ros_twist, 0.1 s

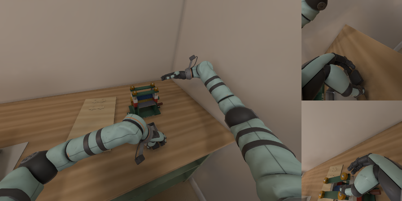R 663 -242 213, -20 97 -15, 88 10 -46, 38, tips 13 14 104, 20 64 106, 6 65 105. L 387 -119 32, 9 2 -100, -16 99 0, 46, tips 13 -10 105, 20 -69 105, 5 -68 105. Base. Camera 175 -24 476, 75 -22 -63, -24 -97 4

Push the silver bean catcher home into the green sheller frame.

right_twist: {linear: {x: 0.000, y: 0.000, z: 0.000}, angular: {x: 0.00, y: 0.00, z: 0.00}}
right_gripper: {position: 0.038}
right_thumb: {thumb_x: 0.000, thumb_y: 0.000, thumb_z: 0.000}
right_index: {index_x: 0.000, index_y: 0.000, index_z: 0.000}
right_middle: {middle_x: 0.000, middle_y: 0.000, middle_z: 0.000}
left_twist: {linear: {x: 0.002, y: -0.001, z: -0.005}, angular: {x: 0.00, y: 0.00, z: 0.00}}
left_gripper: {position: 0.046}
left_thumb: {thumb_x: 0.000, thumb_y: 0.000, thumb_z: 0.000}
left_index: {index_x: 0.000, index_y: 0.000, index_z: 0.000}
left_middle: {middle_x: 0.000, middle_y: 0.000, middle_z: 0.000}
cmd_vel: {linear: {x: 0.000, y: 0.000}, angular: {z: 0.00}}
